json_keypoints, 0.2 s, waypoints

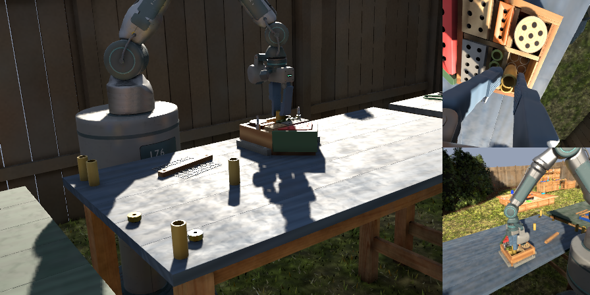R 396 317 855, -1 0 -100, -98 21 1, 27. Base. Camera 1367 -916 1191, -68 68 -28, 71 70 -5
{"arm": {"points": [396.9, 316.8, 975.4, 418.4, 312.0, 855.2, 372.9, 321.8, 855.7]}, "base": [0.0, 0.0, 0.000]}

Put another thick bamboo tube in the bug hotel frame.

{"arm": {"points": [396.5, 317.1, 970.9, 405.0, 315.0, 850.8, 385.4, 319.2, 851.0]}, "base": [0.1, 0.0, 0.000]}
